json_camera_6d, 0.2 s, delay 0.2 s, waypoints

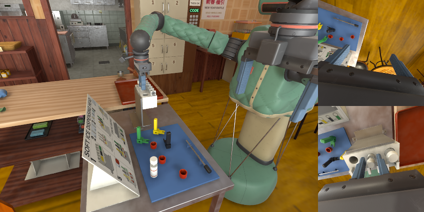R -82 -99 812, -1 86 51, -33 -48 81, 30. L 212 -13 331, -1 86 50, 42 46 -78, 110. Base. Camera 519, 1 -87 -50
{"right": {"position": [-0.082, -0.099, 0.812], "rotation": [-0.944, 0.158, -0.289, -0.329, -0.483, 0.812], "gripper": 0.030}, "left": {"position": [0.212, -0.013, 0.331], "rotation": [0.905, -0.208, 0.371, 0.425, 0.459, -0.780], "gripper": 0.110}, "base": [0.000, 0.000, 0.000]}

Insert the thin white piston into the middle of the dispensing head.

{"right": {"position": [-0.081, -0.111, 0.805], "rotation": [-0.944, 0.157, -0.289, -0.328, -0.486, 0.810], "gripper": 0.033}, "left": {"position": [0.213, -0.013, 0.331], "rotation": [0.905, -0.206, 0.372, 0.425, 0.458, -0.781], "gripper": 0.110}, "base": [-0.001, 0.000, 0.000]}
